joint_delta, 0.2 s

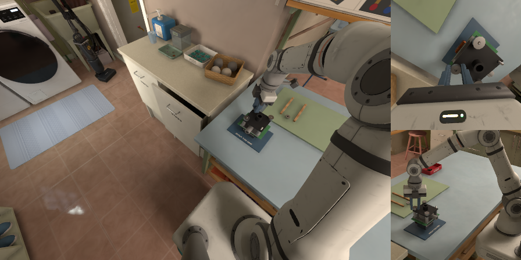R joints -35 22 103 0 55 82, 481 291 131, 0 0 -100, -73 -68 0, 24. Torso joints 489. Base. Camera -27 197 626, 38 37 -85, 69 -72 0

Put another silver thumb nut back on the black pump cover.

R500503497500505810496 B500500500
